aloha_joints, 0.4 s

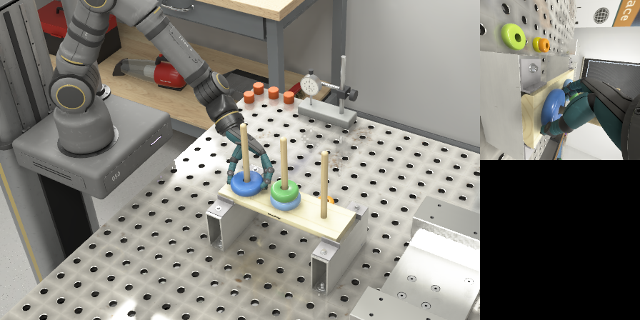R joints -33 18 -16 124 -98 32 74, 512 15 134, 20 -68 -71, 96 28 0, 63, tips 13 2 105, 18 79 106, 3 77 105. Torso joints 586. Base. Camera 1154 -917 1114, -45 63 -63, 84 53 -6
[-0.584, 0.316, -0.288, 2.158, -1.705, 0.561, 1.289, 0.79, 0.013, 0.002, 0.105, 0.018, 0.079, 0.106, 0.003, 0.077, 0.105, 0.586, 0.000, 0.000, 0.000]

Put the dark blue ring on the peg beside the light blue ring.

[-0.582, 0.248, -0.284, 2.145, -1.596, 0.566, 1.141, 0.59, 0.015, 0.035, 0.101, 0.017, 0.056, 0.105, 0.003, 0.065, 0.104, 0.586, 0.000, 0.000, 0.000]
